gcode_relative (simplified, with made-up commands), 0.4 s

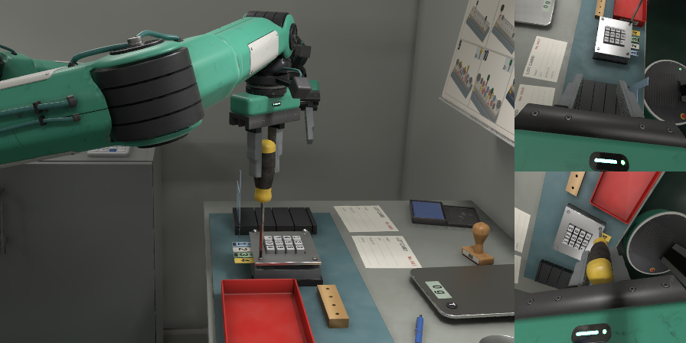R 603 -37 217, 0 -2 -100, -80 -61 1, 29. L 689 223 196, -1 -70 -71, -100 1 0, 52. Base. Camera 485 -1105 559, 10 95 -31, 100 -9 3

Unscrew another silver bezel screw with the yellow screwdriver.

T1 G91 G1 X0.6 Y-0.3 Z3.0 A0.0 B0.4 C43.6 S19.2
